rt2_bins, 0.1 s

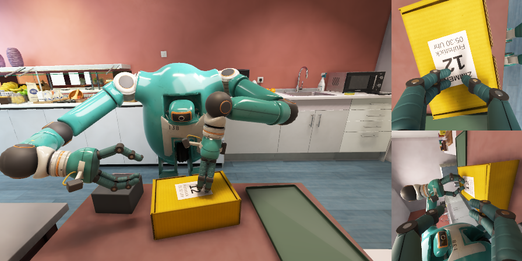R 459 -164 979, -13 96 -27, -6 -28 -96, 45, tips 0 -32 145, 12 31 147, -12 31 147. L 448 24 901, 3 -19 -98, -96 26 -8, 19, tips 0 18 144, 12 -19 146, -12 -18 145. Base. Camera 889 -68 1212, -94 15 -31, 17 99 -3

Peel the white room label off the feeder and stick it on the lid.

0 128 128 128 128 128 128 164 128 128 128 128 128 128 128 128 128 128 128 128 128 128 128 211 128 128 128 128 128 128 128 128 128 128 128 128
